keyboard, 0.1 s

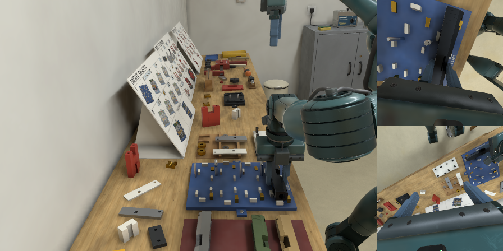R 249 169 986, 0 100 0, -32 0 -95, 110. L 200 482 711, 0 100 8, 100 0 -8, 29. Base. Camera 510, -2 41 91, 100 6 0

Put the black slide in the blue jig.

L> r3 s1 x28
